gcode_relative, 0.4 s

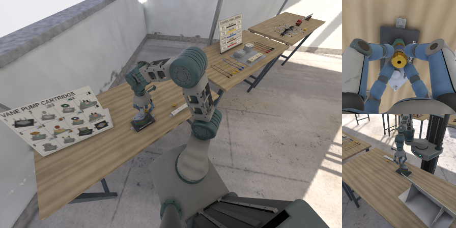R 479 102 111, 0 0 -100, -90 43 0, 32, tips 0 -25 157, 25 0 158, 0 26 158, -26 0 157. Base. Camera 5 134 720, 51 -23 -83, -41 -91 0

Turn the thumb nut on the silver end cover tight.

G91 G1 X-0.2 Y-0.1 Z-0.2 A0.0 B0.1 C42.8 S31.6
